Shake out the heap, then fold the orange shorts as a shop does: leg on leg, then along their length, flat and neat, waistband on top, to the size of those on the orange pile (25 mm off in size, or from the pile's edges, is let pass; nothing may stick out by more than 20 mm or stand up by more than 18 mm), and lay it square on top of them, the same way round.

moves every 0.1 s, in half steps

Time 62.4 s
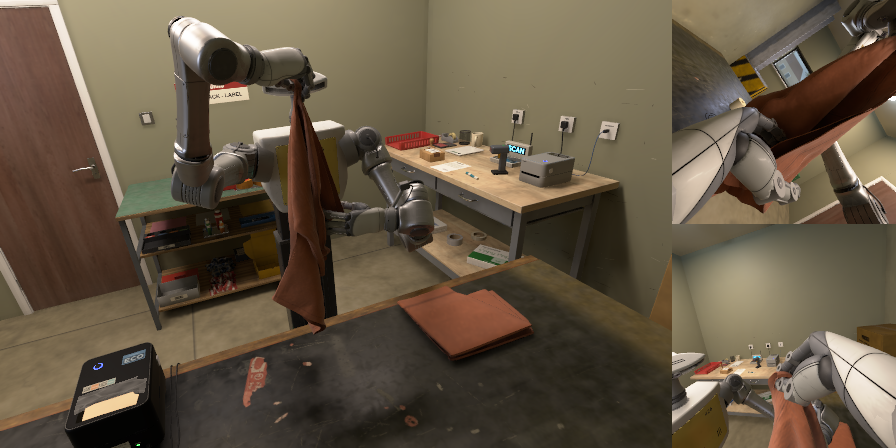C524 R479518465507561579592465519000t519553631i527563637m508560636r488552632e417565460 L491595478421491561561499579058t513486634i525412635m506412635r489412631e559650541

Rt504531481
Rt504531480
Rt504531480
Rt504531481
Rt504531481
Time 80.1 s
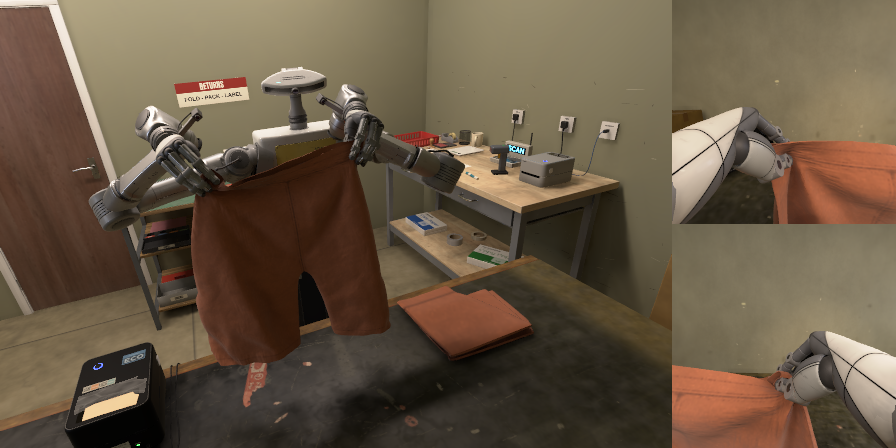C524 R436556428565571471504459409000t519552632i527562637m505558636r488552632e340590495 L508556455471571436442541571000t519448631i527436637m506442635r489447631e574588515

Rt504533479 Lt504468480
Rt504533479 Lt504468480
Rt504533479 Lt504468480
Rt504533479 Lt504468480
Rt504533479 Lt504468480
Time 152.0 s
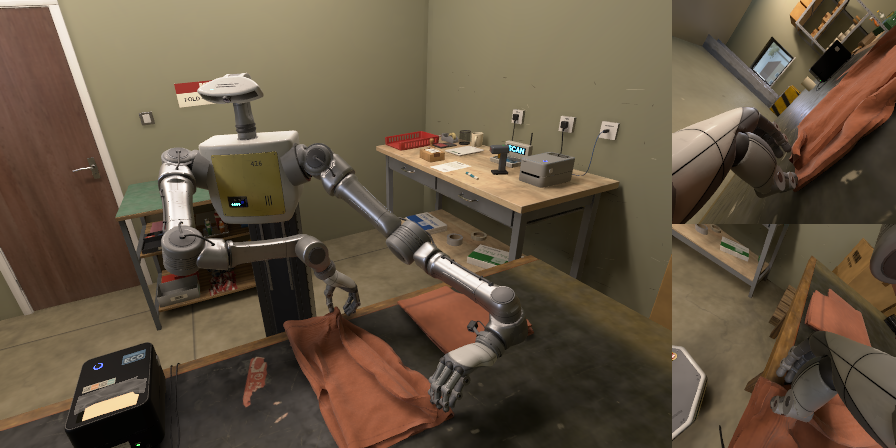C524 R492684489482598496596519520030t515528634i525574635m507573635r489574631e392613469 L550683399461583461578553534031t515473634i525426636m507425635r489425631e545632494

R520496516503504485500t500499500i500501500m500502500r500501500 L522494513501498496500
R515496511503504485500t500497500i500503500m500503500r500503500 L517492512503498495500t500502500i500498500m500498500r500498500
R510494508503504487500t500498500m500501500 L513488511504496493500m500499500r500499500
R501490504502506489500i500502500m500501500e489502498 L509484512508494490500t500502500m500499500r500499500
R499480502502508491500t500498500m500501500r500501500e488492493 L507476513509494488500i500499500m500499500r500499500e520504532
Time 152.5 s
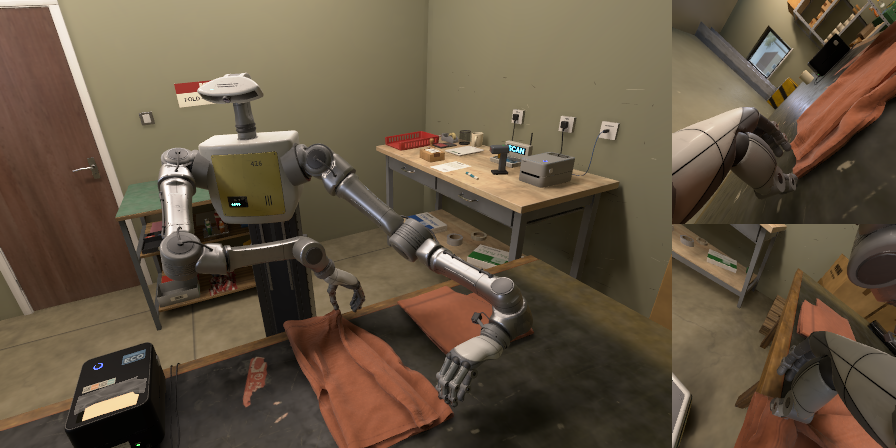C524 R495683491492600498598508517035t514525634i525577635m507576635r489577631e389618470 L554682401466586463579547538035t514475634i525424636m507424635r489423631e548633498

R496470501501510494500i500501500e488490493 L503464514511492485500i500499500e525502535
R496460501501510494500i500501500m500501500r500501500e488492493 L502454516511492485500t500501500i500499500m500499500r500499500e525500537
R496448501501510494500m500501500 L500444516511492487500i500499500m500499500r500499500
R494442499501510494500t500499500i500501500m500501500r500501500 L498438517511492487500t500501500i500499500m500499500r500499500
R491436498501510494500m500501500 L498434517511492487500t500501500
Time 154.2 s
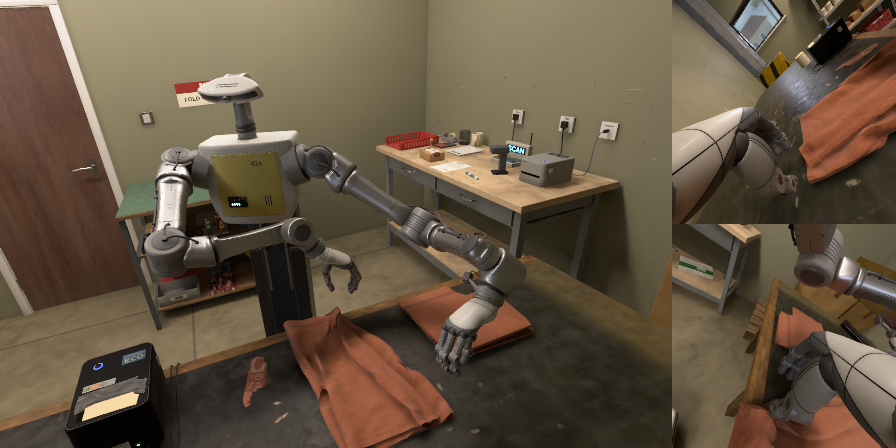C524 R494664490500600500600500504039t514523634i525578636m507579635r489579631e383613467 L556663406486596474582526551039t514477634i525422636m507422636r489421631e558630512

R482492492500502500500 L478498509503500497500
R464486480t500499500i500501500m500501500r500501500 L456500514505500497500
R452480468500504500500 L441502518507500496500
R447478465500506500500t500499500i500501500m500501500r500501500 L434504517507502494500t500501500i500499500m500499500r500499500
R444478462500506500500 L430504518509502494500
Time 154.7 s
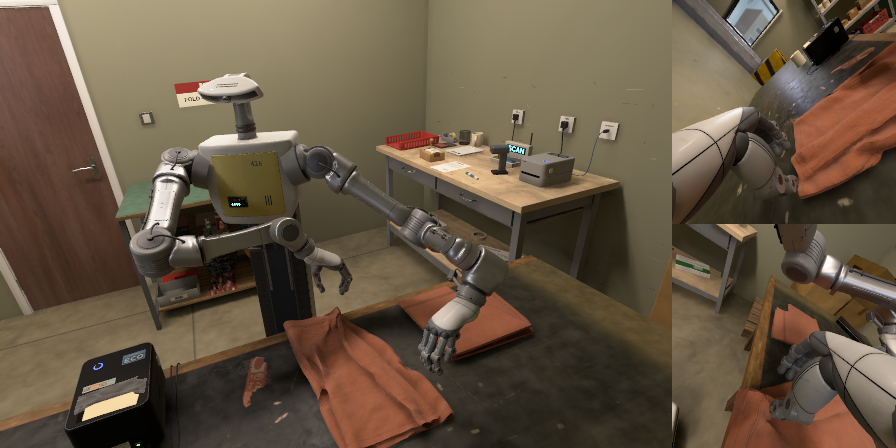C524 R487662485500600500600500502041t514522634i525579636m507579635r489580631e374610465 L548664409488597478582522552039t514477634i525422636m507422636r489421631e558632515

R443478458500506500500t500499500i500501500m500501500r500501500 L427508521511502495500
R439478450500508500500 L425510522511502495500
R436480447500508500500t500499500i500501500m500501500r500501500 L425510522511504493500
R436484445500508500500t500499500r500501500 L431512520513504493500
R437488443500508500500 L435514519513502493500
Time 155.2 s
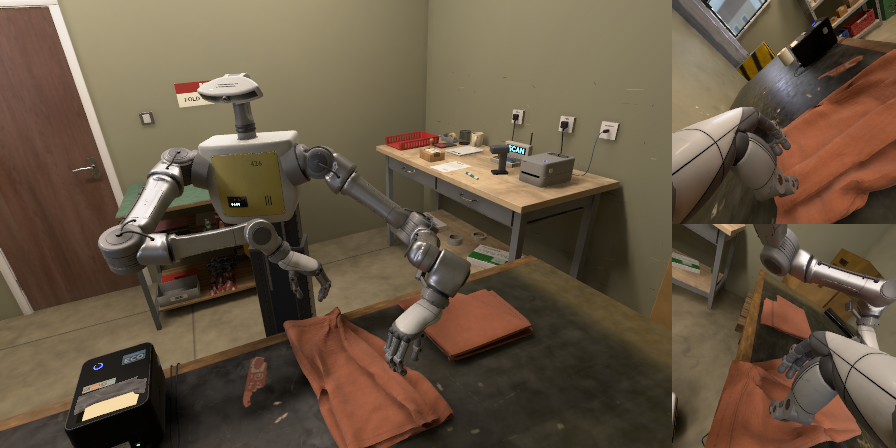C524 R471656471501600500600499495043t514521634i525581636m507581635r489581631e357606463 L528667414494599489585511552041t514478634i525421636m507421636r488420631e557635516

R441494440500510502500t500499500 L444516515513502493500
R442496437500510502500 L454518513513504493500
R446498437498508500500e453476503 L468520512511504495500
R448500434498508500500 L480520511509502496500
R450500436500508500500 L488520509
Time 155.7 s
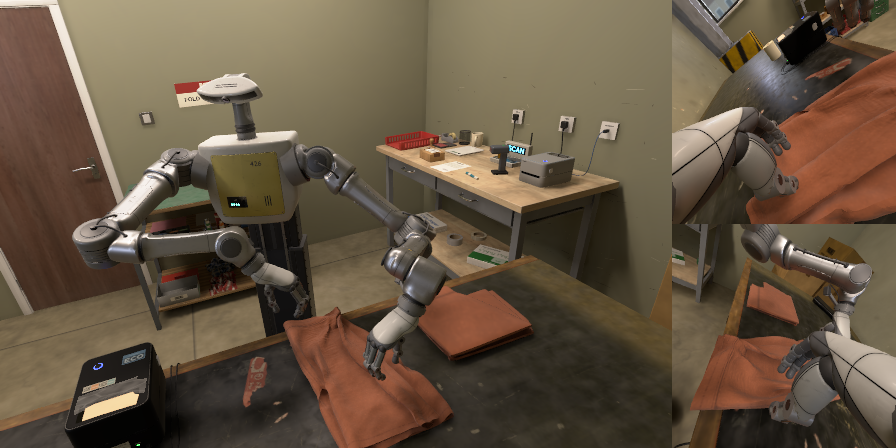C524 R456656454500600500599500487044t514521634i525581636m507581635r489581631e343600464 L518672418500600499586501551041t514478634i525421636m507421636r488420631e554637513

R452500435500510500500 L490524509
R458500436500508500500 L492526508
R463502437500508500500 L493526506
R468502442498508500500 L493528506
R471504445498508500500 L493528506
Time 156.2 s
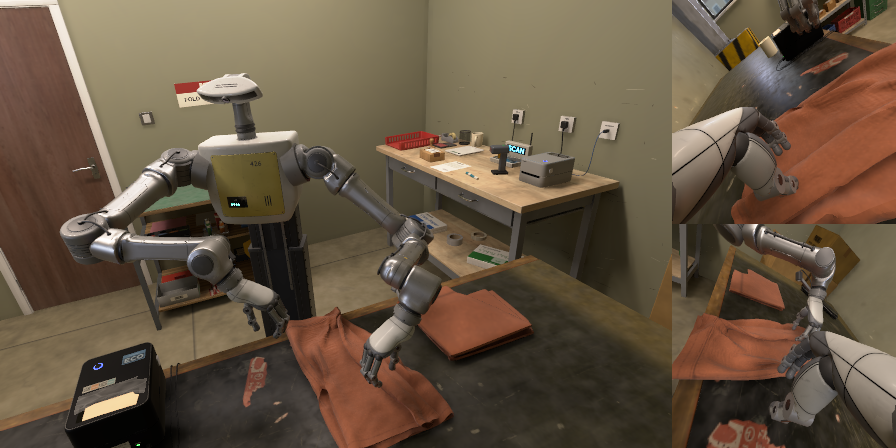C524 R446657437500600500598500480044t514521634i525581636m507581635r489581631e337597465 L516680419500600500586500551041t514478634i525421636m507421636r488420631e552640515

R474504451 L495524505
R477504454500506500500 L497522503
R482502459 L499520502
R486502466498504500500 L499516502
R492500481 L499508502
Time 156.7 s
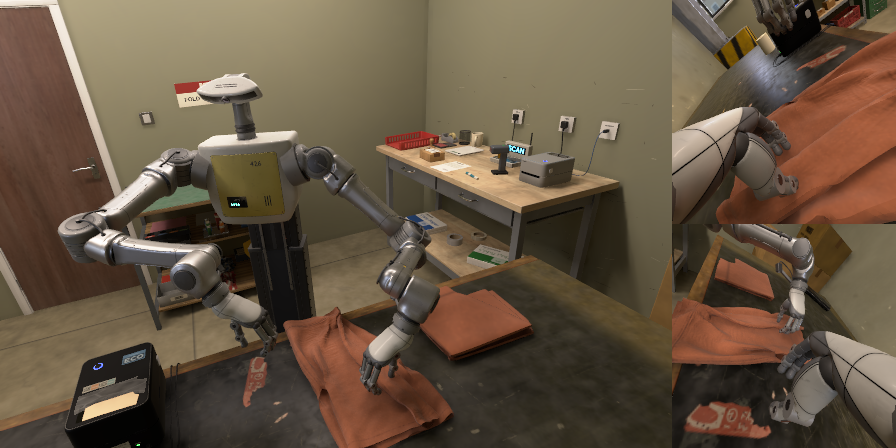C524 R442658426500600500597500476044t514521634i525581636m507581635r489581631e336597465 L516685419500600500586500551041t514478634i525421636m507421636r488420631e551642515

R495500495
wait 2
L499498502
hold
L500500500
hold
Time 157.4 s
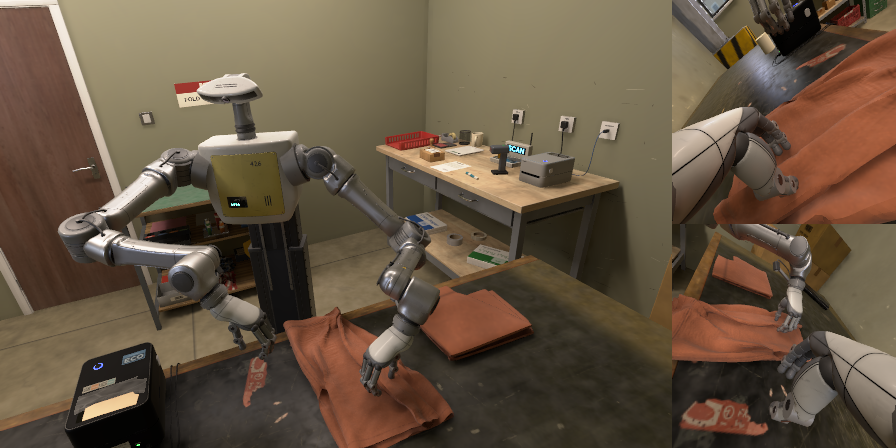C524 R441658424500600499597500475044t514521634i525581636m507581635r489581631e336597465 L516687419500600500586500551041t514478634i525421636m507421636r488420631e551642516

hold
hold
Lt500497500i500502500m500501500r500504500
Lt501492499i499505499m500503499r500507500
Lt501497500i500504500m500504500r500503500
Lt500498500i500502500m500501500r500503500
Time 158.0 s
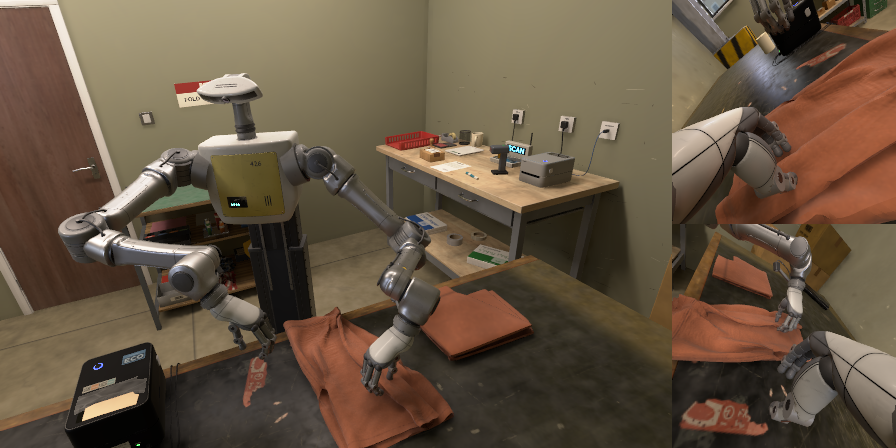C524 R441658424500600499597500475044t514521634i525581636m507581635r489581631e336597465 L516687419500600500586500551032t515473634i525425635m507424635r489425631e551642515

Lt500493498i500504499m500502499r500503500
Lt500499500i500501500m500501500r500501500
Lt500496500i500503500m500502500r500503500
Lt499503501i500499501m500500501r500501500
Lt500500501i500501500m500503500r500501500
Lt500496499i500503499m500502499r500502500
L499498504t500499500i500502500m500501500
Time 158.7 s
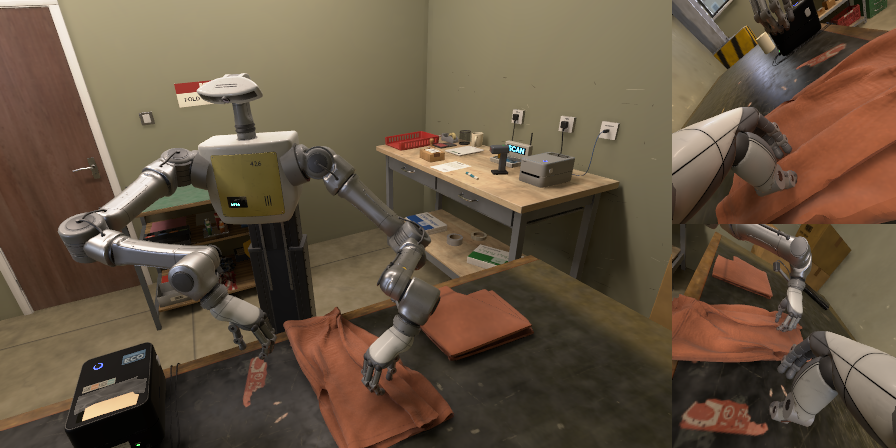C524 R441658424500600499597500475044t514521634i525581636m507581635r489581631e336597465 L516687419500600500586500551026t515470634i525428635m507427635r489429631e551642515

Lt500498500i500503500m500503500
Lt500497499i500501500m500501500r500502500
Lt501489497i500504498m500503499r500503500
Lt501483496i499508498m500504499
Lt501486496
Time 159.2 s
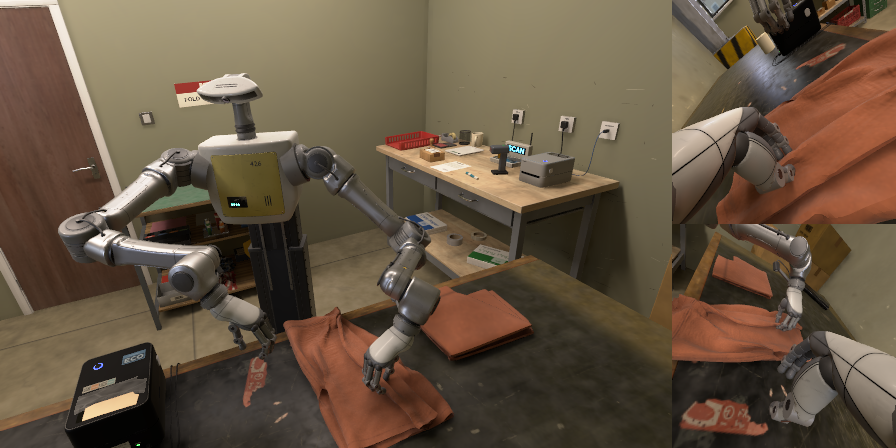C524 R441658424500600499597500475044t514521634i525581636m507581635r489581631e336597465 L516687419500600500586500551011t517459632i524434634m507431634r489433631e551642516

Lt500492497m500503499r500501500
Lt499495498i500504499m500503499r500503500
L500498502t499496499
Lt499496499
Lt499496499m500501500r500501500
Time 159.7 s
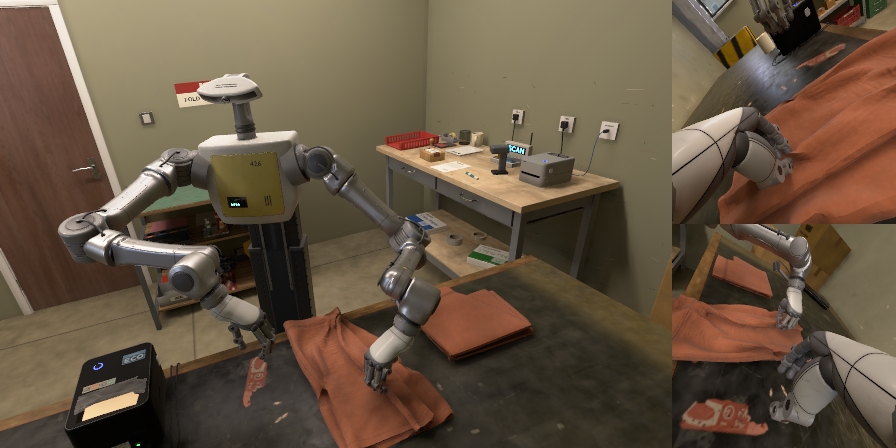C524 R441658424500600499597500475044t514521634i525581636m507581635r489581631e336597465 L516687419500600500586500551000t518452630i524437634m507435633r489436631e551642516

Lt499496499i499505499m500502500r500501500
Lt499496499
Lt499495499r500501500
Lt499494498i499506498m500502500r500502500
Lt500494498
Lt500494498m500502500r500502500
Lt500494498i500507498
Lt500494498
L500496502t500493498m500502500r500501500
L503490503499500502500t500493498i499507498
L508484506495500505500t500493497m500503499r500501500
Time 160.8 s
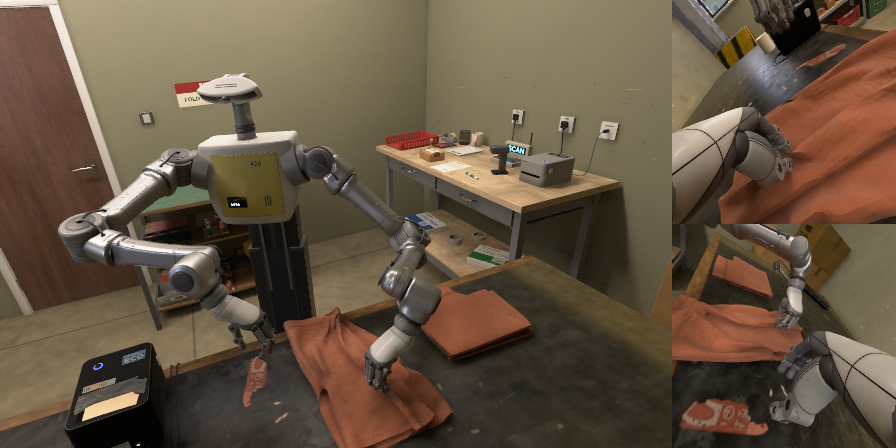C524 R441658424500600499597500475044t514520634i525581636m507581635r489581631e336597465 L517686419499600500586501551000t518452631i525437635m507437635r489440632e551642516

L512480507494502508500t500492497i499509497r500501500
L514480509494502510500t500492497r500501500
L516480509494502512500t500492497
L517480510494502512500t500492497i498508497m499503499
L519480510494502512500t500492497r500501500
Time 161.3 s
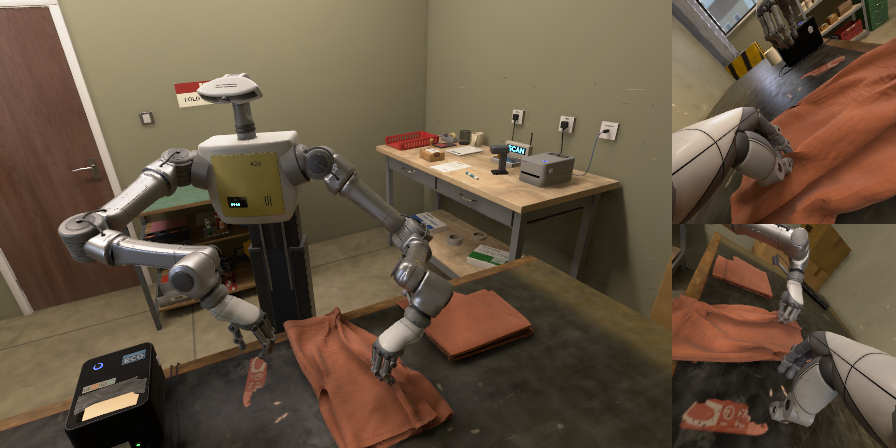C524 R441658424500600499597500475044t514521634i525581636m507581635r489581631e336597465 L520682421491599494586511549000t518452631i525438635m507438634r489441632e554641520

L521484510493502514500t500492497
L521490512493504514500t500492497
L522494513491504516500t500492497
L523496511491504516500t500492497
L523500511491502516500t500492497
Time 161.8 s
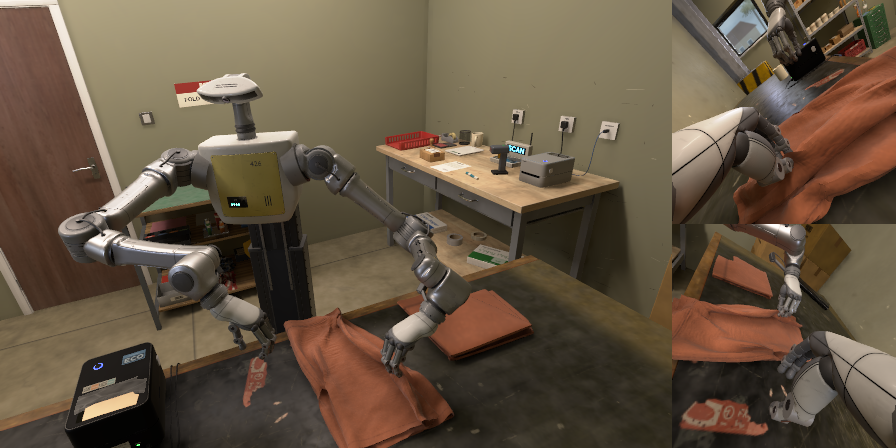C524 R441658424500600499597500475044t514520634i525581636m507581635r489581631e336597465 L525679423479597489586524546000t518452632i525437635m506438634r489442632e555642524

L521504512491502516500t500492497i499509497
L521506512491504516500t500492497
L521506510491504516500t500492497
L518508508491502516500t500492497
L516510509493502514500t500491497
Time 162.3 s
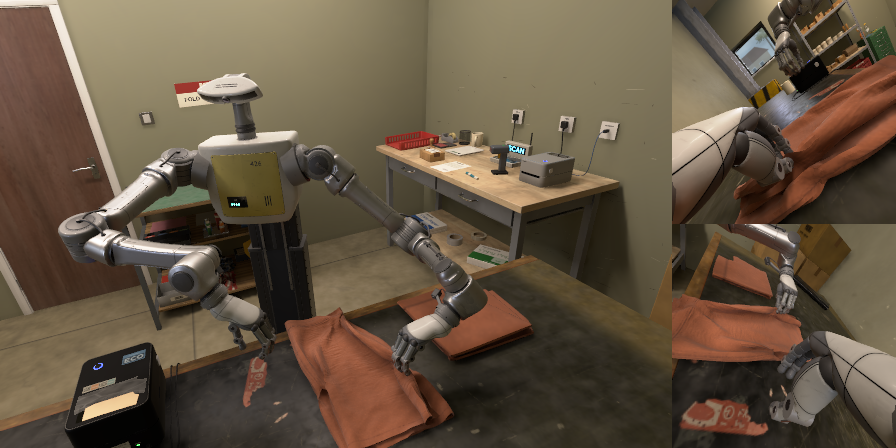C524 R441658424500600499597500475044t514521634i525581636m507581635r489581631e336597465 L530681425464592482582540541000t518452632i525438635m506438634r489442632e554644526

L514508509493502512500t500491497
L512508507494502510500t500491497m500503499
L510510506496502509500t500491497r500501500
Lt500491497
Lt500491497i498510497
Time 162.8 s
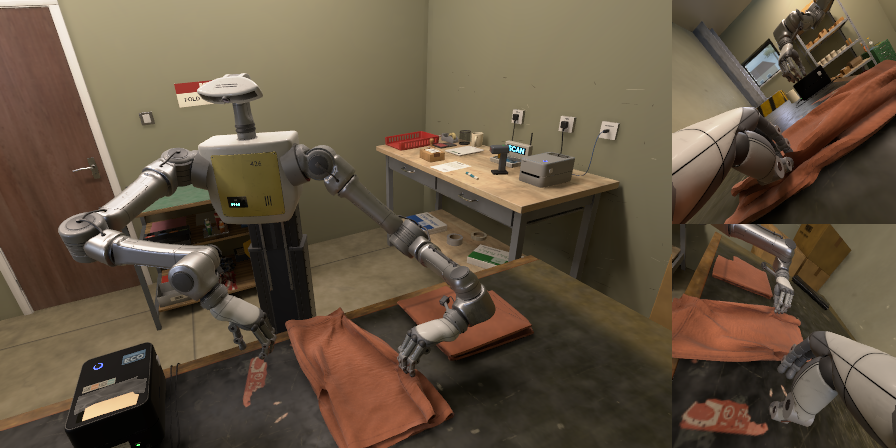C524 R441658424500600499597500475044t514521634i525581636m507581635r489581631e336597465 L534684426455586478578550537000t518451632i525437635m506438635r489442632e552646525

L499496502t500491496m500504498
Lt500491496r500501500
Lt500490496i498511496
Lt500490496m500504499
Lt500490496
R497498503 L496498501t500490496
R492498502500502500500 L492498500t500490496 B500501501
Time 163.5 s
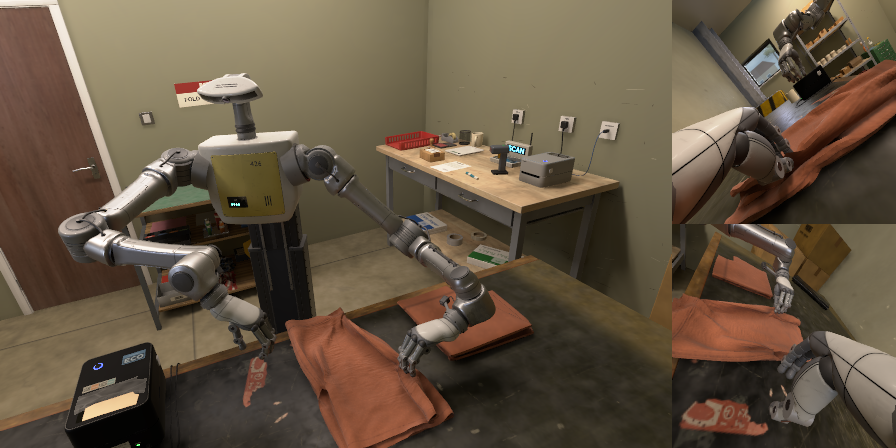C524 R441658424500600499597500475044t514521634i525581636m507581635r489581631e336597465 L534684426455587478578550537000t518452632i525437636m506439635r489443632e552646526

R486498501 L485498497500502500500t500490496 B500503503
R480498501500502500500 L480496494t500490496 B499504505
R476498502500502500500 L475498491500502500500t500490496 B499505507
R467498501500504500500 L469498489500504500500t500490496 B499506508
R461498501500504500500e473490508 L462496486t500490496 B499508510
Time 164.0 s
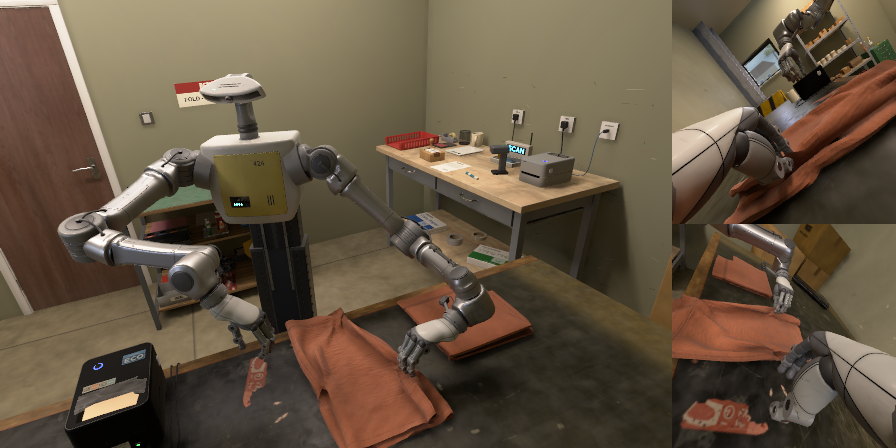C524 R441658424500600500597500475044t514521634i525581636m507581635r489581631e336596465 L533684426455587479578550537000t518452632i525438636m506439635r489443632e553647526

R457500500500504500500 L455496484500504500500t500490496 B499509511
R451498499500506500500 L450498481498506500500t500490496 B499510513
R447498500500506500500 L446498480498506500500t500490496 B499511514
R440498498500506500500 L442498479500506500500t500490496 B498512515
R436498498500506500500 L437496476500506500500t500490496 B498513516
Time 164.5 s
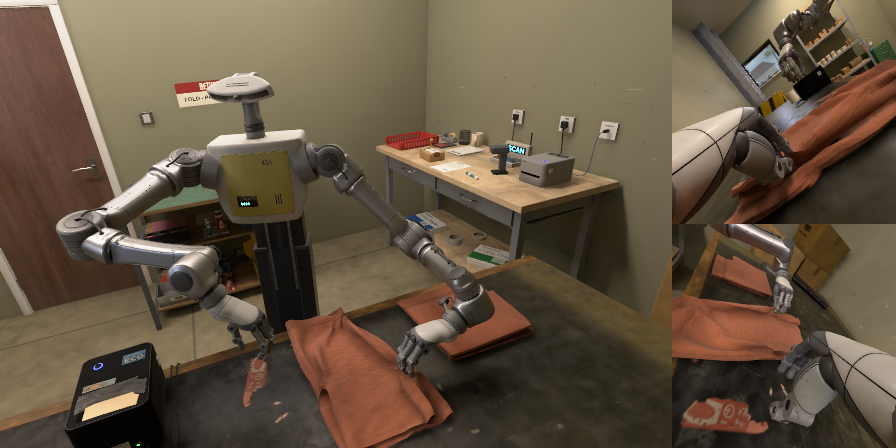C524 R440658424500600499597500475044t514520634i525581636m507581635r489581631e336595465 L533684425455586478578550537000t518452632i525438636m506439635r489443632e556649527

R432498499500508500500 L432496475500508500500t500490496 B498514518
R428498500500508500500 L428496474500508500500t500490496 B498515519
R425500497500508500500 L426498472500508500500t500490496 B498516520
R421500498500508500500 L423496469498508500500t500490496 B498516520
R419498498500508500500 L419498470498508500500t500490496 B498516521
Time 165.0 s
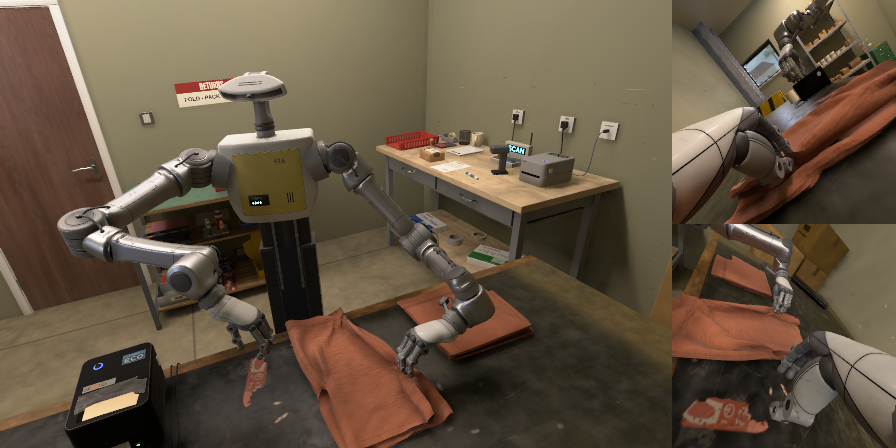C524 R440658424500600499597499475044t514520634i525581636m507581635r489581631e336594467 L533684425454586479578550537000t518452632i525438636m506439635r489443632e561651527

R417498497502508500500 L417496468500508500500t500490496 B497517522
R415498497502510501500e444478534 L415498469500508500500t500490496 B497518523
R416498499500510502500e448476533 L417498468500508500500t500490496 B497518522
R416498499500510502500 L417498468498508500500t500490496 B498518522
R415500497500508500500 L414496467498510500500t500490496 B498518523
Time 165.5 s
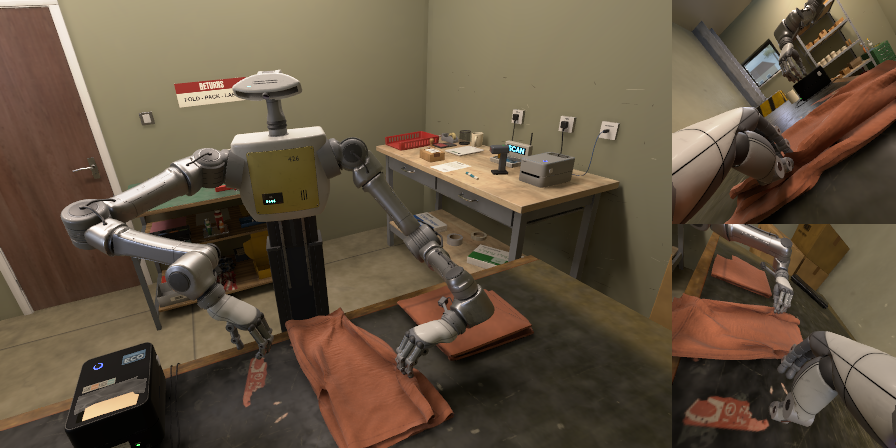C524 R439658425500600500597500474044t514520634i525581636m507581635r489581631e338589470 L532684425454586479578550537000t518452632i525438636m506439635r489443632e565653528

R415500497500508500500 L414496467500510498500t500490496 B498518523
R415500497500508500500 L417498468500508498500t500490496 B497517522
R418498499500510500500 L419498470500508500500t500490496 B497517522
R419498498500510500500 L419498472500508500500t500490496 B497517522
R422498500500508502500 L421496471498508500500t500490496 B498517521
